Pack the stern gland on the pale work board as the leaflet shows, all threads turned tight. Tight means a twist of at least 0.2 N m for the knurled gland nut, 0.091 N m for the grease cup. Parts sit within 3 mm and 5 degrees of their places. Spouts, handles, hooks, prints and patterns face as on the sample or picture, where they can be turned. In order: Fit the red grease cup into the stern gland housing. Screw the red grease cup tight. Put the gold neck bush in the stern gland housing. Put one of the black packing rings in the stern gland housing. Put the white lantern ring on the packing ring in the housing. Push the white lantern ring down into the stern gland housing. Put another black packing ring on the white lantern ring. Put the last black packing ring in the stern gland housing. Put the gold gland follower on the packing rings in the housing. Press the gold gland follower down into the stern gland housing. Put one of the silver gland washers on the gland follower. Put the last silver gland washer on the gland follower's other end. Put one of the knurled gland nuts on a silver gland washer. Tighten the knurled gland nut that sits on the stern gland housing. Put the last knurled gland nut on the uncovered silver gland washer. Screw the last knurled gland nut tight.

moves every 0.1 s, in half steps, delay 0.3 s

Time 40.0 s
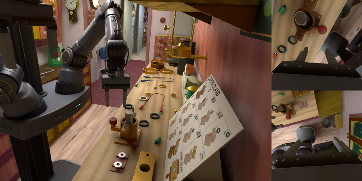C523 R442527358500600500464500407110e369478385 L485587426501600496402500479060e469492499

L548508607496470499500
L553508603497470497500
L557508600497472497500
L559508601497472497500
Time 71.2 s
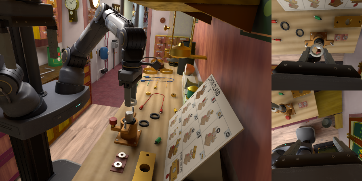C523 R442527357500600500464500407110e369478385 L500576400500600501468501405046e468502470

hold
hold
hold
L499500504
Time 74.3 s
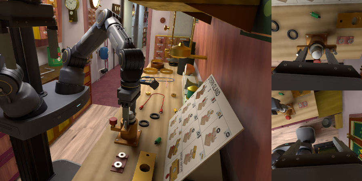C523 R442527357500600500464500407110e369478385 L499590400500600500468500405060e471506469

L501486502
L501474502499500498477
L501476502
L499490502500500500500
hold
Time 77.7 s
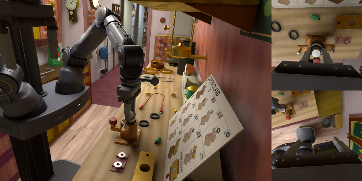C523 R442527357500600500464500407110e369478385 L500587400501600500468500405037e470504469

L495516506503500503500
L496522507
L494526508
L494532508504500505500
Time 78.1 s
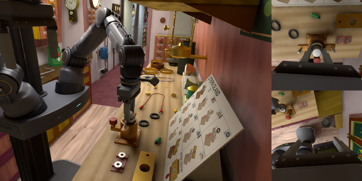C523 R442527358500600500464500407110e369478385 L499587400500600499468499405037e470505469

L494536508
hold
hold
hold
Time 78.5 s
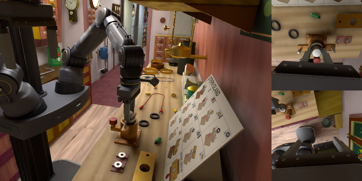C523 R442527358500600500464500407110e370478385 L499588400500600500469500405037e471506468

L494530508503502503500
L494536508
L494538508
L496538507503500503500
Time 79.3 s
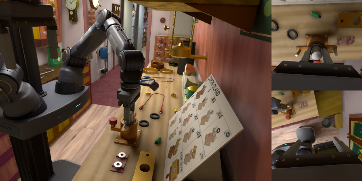C523 R442527358500600500464500407110e370478385 L499591400500600501468501405037e471506468

L496482507
L498444509498500501500
L503412512498502501523
L518420534500506500500
L538450560500510500500
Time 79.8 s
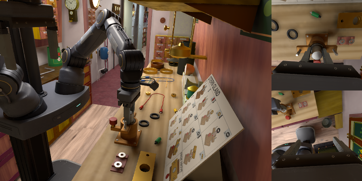C523 R443527357500600500464500407110e370479385 L499589400499600501468501405037e470504469

L551498573500514500500
L554530576500516500500
L554548578500518500500e535512548
L552550578500520500500
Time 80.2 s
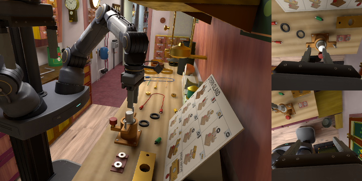C523 R442527358500600500464500407110e369478385 L505576408500600500464500407050e471500478

L552548576500520500500
L551548575500518500500
L552550576500518500500
L551546573500518500500
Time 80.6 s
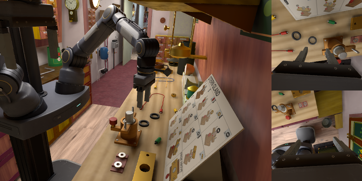C523 R442527358500600500464500407110e369478385 L516586424499600500451500413060e477502488

L541538561500516500500
L530528543499512498500
L513514523
hold
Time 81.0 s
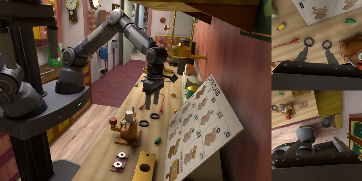C523 R442527358500600500464500407110e369478385 L527595439499600500441499420060e482506495

hold
hold
hold
hold
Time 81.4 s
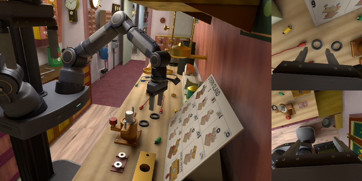C523 R442527358500600500464500407110e369478385 L529598443500600500438500422060e483507497

L498500499
hold
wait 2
L501518502
L501538502
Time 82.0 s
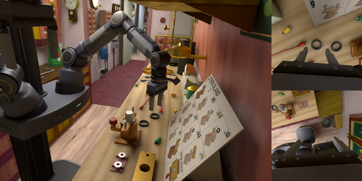C523 R442527358500600500464500407110e369478385 L529598442500600500438500422060e483507496

L501550502
L501544502500500500500
L499534502
L498522501
L498512501
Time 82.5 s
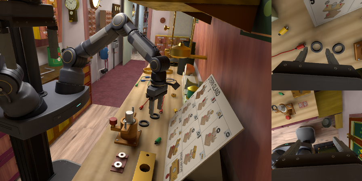C523 R442527358500600500464500407110e369478385 L530606442500600500438500422060e485511495

hold
hold
L498498501500500500485
hold
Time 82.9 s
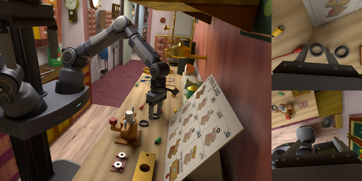C523 R442527358500600500464500407110e369478385 L530610442499600500438500422060e486512494

hold
hold
hold
hold
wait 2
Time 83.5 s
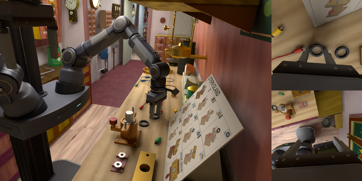C523 R442527358500600500464500407110e369478385 L530610442499600500438500422045e486512494

L498472501
L495442497
L490412486
L480402475e475466501
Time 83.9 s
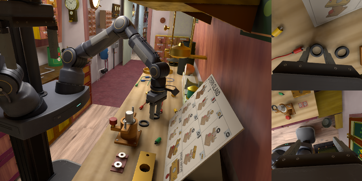C523 R442527358500600500464500407110e369478385 L530609442499600500438500422045e486511494

L466402456e474468491
L453418441
L444438425
L438454416
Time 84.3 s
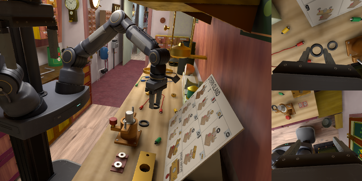C523 R442527358500600500464500407110e369478385 L526590437500600500438500422045e480504494

L434466409
L432474412
L434476411
L435478413
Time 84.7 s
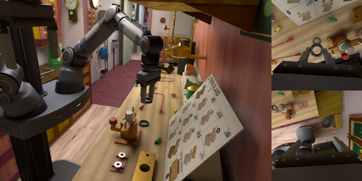C523 R442527358500600500464500407110e369478385 L514580420499600500438500422045e475501485

L449496432
L466514456
L485516484
L495504497
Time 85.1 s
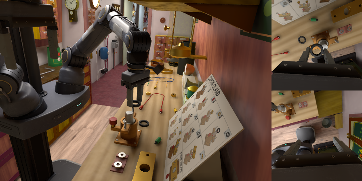C523 R442527357500600500464500407110e369478385 L501576402499600500438500422045e471502473

L499498502
hold
L499500502
L499506504
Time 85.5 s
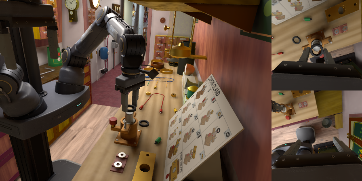C523 R442527358500600500464500407110e369478385 L499578400499600500438500422045e470503471

L499516504
L501524504
L499530502
L499532502
L499532502
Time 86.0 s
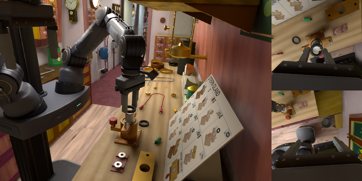C523 R442527358500600500464500407110e369478385 L499580400499600500438500422045e471504470

L499534502
R499498502 L499528502
L499518502
hold
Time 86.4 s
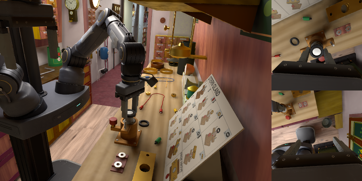C523 R442527358500600500464500407110e369478385 L500587400499600500438500422046e472506469

hold
L499500502
L499500502500500500514
hold
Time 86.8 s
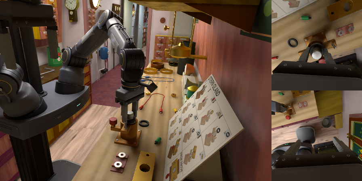C523 R442527357500600500464500407110e369478385 L500590400499600500438500422046e473507469

hold
hold
hold
hold
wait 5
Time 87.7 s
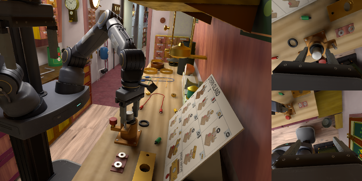C523 R442527357500600500464500407110e369478385 L500590400499600500438500422060e473507469

L499498504
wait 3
L499476502e502498506
L499454504500498500500
L510434520500490500500
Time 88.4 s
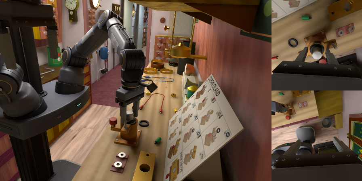C523 R442527357500600500464500407110e369478385 L500590400499600500438500422060e473507469

L523432541500478500500
L540454565500458500500
L549492580500438500500
L552526583500428500500
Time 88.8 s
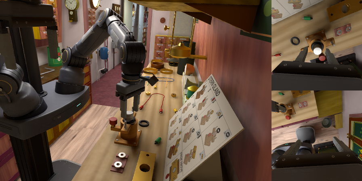C523 R442527357500600500464500407110e369478385 L501580402499600500441500419060e471502474

L548544578500432500500
L537566560500456500500
L526580545
L511576524
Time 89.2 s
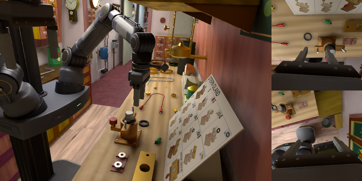C523 R442527358500600500464500407110e369478385 L511580417499600500481500402060e472499483

L503554510
L499528502
L499510502
hold
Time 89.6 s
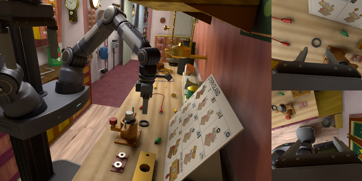C523 R442527358500600500464500407110e369478385 L516595425499600500494500400060e476503483

hold
L498518501
L498540501e515522494
L498552501e519526492
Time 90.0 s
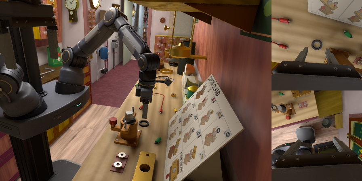C523 R442527358500600500464500407110e369478385 L516598425499600500494500400060e477503483

L499546502
L499534502
L499524502
L498512501
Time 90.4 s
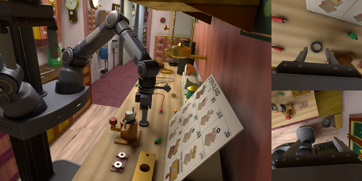C523 R442527358500600500464500407110e369478385 L516607425499600500494500400060e479507481

hold
hold
L499498502500500500485
hold
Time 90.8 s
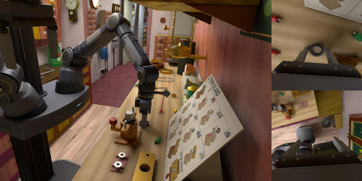C523 R442527358500600500464500407110e369478385 L516610425499600500494500400060e480509480

hold
hold
hold
hold
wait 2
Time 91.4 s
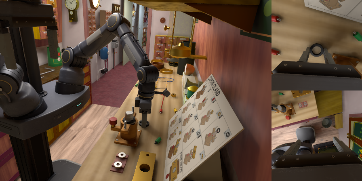C523 R442527358500600500464500407110e369478385 L516610425499600500494500400045e480509481

L500476500
L500452500
L498422501
L496406501
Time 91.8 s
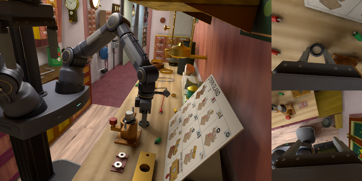C523 R442527358500600500464500407110e369478385 L516609425499600500494500400045e480508481

L494394493
L487402485
L478408469
L467418453
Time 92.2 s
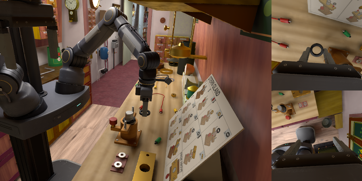C523 R442527358500600500464500407110e369478385 L515589424499600500494500400045e475501484

L457438438
L449458427
L446484422
L449506425
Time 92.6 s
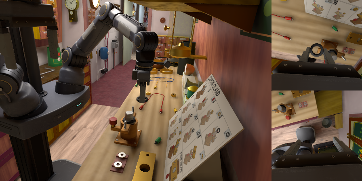C523 R442527358500600500464500407110e369478385 L509574415499600500494500400045e470497480

L467526451e500522465
L484536480
L498528499
L499510502
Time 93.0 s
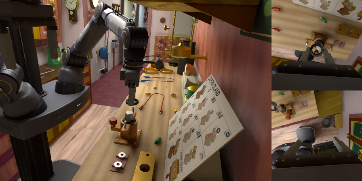C523 R442527357500600500464500407110e369478385 L500574400499600500494500400045e467500470

hold
hold
hold
L499504502
L499512502
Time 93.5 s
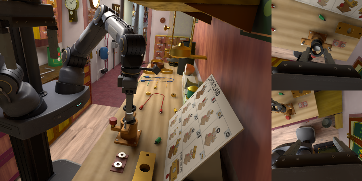C523 R442527357500600500464500407110e369478385 L499578400499600500494500400045e468502469

L499520504
L499522504
L499524502
L498524501
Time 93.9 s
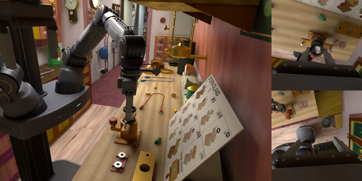C523 R442527357500600500464500407110e369478385 L499581400499600500494500400045e468502469

L499526502
L499522502
L499512502
hold
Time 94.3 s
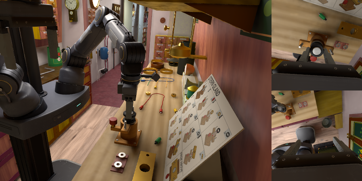C523 R442527357500600500464500407110e369478385 L499586400499600500494500400045e469504468

hold
L499498502500500500515
hold
hold
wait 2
